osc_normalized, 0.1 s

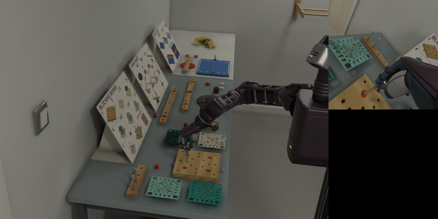R 492 -135 124, 1 0 -100, 97 25 1, 0, tips 13 33 104, 20 44 105, 5 47 105, -8 35 51, -18 34 46. Base. Camera 380 1260 991, 14 -89 -44, -99 -16 3

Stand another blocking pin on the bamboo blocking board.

[0.000, 0.000, 0.000, 0.000, 0.000, 0.000, 1.00, 0.000, 0.000, 0.000, 0.000, 0.000, 0.000, 0.000, 0.000, 0.000, 0.000, 0.000, 0.000, 0.000, 0.000, 0.000, 0.000, 0.000, 0.000]
